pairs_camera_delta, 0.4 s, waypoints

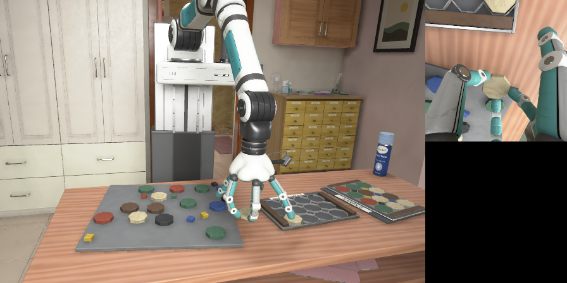R 88 167 758, -4 97 26, -50 20 -84, 42, tips 0 -29 146, 95 -31 142, 17 24 147, -17 24 146, -102 -33 139. Base. Camera 412, 4 -97 -26

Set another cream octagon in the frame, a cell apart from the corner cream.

position x=+121 y=-7 z=+45 rotation rx=+1.3 ry=-24.1 rz=-6.7 grip=-15 thumb thumb_x=+0 thumb_y=+4 thumb_z=-2 index index_x=+0 index_y=+0 index_z=+0 middle middle_x=-3 middle_y=-4 middle_z=-2 ring ring_x=+3 ring_y=-4 ring_z=-2 little little_x=-2 little_y=+0 little_z=-1 | base forward=+0 left=+0 turn_left=+0.0
